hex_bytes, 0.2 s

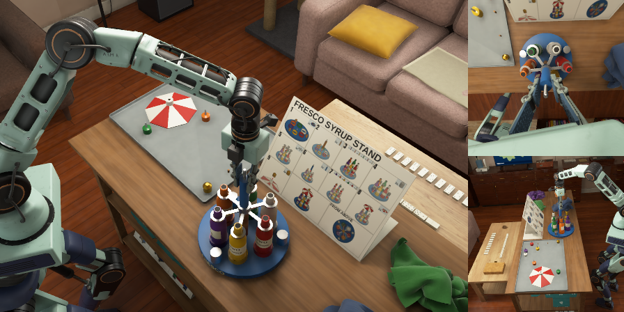R 19 915 697, -1 100 -1, 83 0 -55, 24. Base. Camera 1184, -1 76 65, 100 1 0

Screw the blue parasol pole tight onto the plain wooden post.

7F680480180B802D48FFF800800800
